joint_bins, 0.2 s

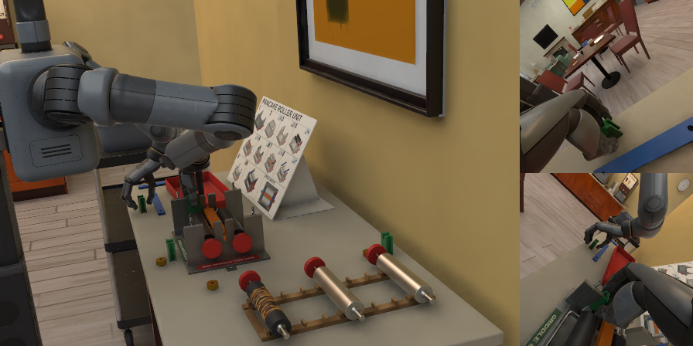R joints 73 40 -101 120 42 -31 30, 376 114 91, 4 3 -100, 8 100 3, 11, tips 17 34 123, 25 61 124, 6 61 125, -15 75 121. L joints 39 88 -78 123 95 -83 -141, 286 368 27, -1 0 -100, 100 -3 -1, 29, tips 17 -24 123, 26 -70 124, 6 -70 125, -15 -70 121. Torso joints 765. Base. Camera -25 -1446 666, 34 89 -31, 92 -38 -8

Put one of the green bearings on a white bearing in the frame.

126 127 128 126 127 129 128 0 128 128 128 128 128 128 128 128 128 128 128 128 128 128 128 128 128 128 128 79 128 128 128 128 128 128 128 128 128 128 128 128 128 128 128 128
